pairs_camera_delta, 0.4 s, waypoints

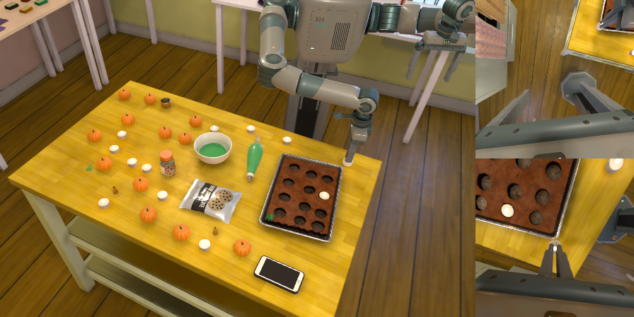R 419 -5 1420, -2 71 70, 19 -69 70, 8. L 698 -301 1386, -2 71 71, -100 -6 4, 128. Base. Camera 1075, 2 -71 -71

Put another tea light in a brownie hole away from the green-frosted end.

R: position x=-74 y=+43 z=-28 rotation rx=+0.0 ry=-0.1 rz=+0.1 grip=-2 | L: position x=+0 y=+0 z=+0 | base forward=+0 left=+0 turn_left=+0.0
